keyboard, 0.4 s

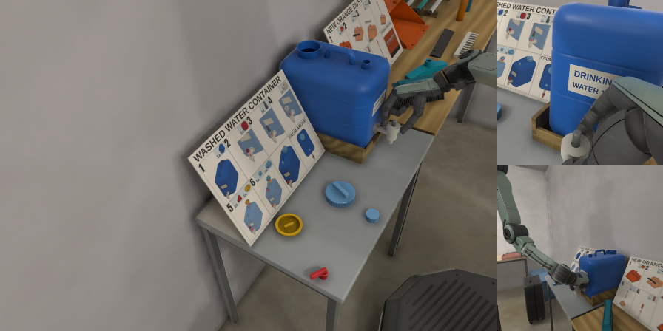R 362 841 953, -38 85 -36, -85 -17 49, 21, tips 20 27 149, 20 83 150, 8 53 89, -14 48 80. Camera 935, -7 71 70, 99 10 0

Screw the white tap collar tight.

> d1 k5 e14 j5 x17 thumb 2 23 -7 index 4 -25 -8 middle 1 0 -4 ring 0 0 -3
